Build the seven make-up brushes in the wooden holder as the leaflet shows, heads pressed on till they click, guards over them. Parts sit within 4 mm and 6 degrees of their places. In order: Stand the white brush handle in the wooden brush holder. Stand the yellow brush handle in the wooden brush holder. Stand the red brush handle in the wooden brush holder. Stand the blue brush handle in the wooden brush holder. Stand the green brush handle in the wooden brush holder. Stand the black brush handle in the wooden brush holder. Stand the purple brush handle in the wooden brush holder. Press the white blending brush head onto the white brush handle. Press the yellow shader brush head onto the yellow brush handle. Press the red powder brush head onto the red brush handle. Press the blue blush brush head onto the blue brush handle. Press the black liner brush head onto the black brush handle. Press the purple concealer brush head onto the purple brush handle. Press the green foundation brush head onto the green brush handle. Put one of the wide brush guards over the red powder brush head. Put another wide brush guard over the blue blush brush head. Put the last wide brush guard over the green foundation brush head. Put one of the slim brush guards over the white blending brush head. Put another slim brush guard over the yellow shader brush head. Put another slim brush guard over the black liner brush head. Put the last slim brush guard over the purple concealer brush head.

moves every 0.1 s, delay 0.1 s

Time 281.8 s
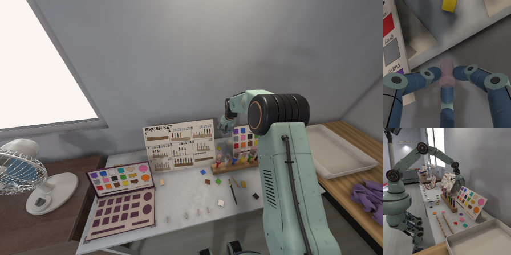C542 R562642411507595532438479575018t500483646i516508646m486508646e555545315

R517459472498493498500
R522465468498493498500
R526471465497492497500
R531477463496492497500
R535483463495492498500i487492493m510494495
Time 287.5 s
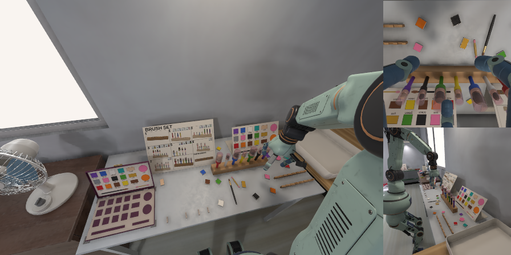C542 R595625335500600501405500532079t500452646i541524646m459524646e561513271

hold
hold
hold
hold
hold
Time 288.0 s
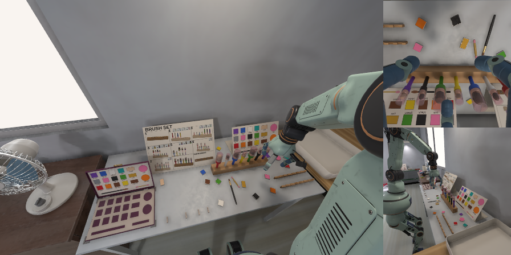C542 R595625335500600500405500532079t500452646i541524646m459524646e561513271

done
